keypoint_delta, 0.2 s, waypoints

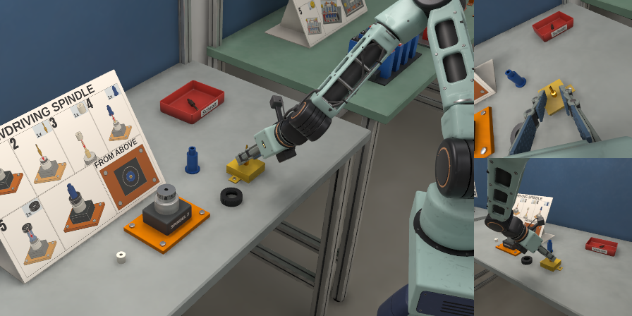R 61 917 1271, -41 73 55, 81 1 59, 34. Camera 977, 2 59 81, 100 -3 0

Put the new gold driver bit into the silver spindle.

R497507506499500500498500500
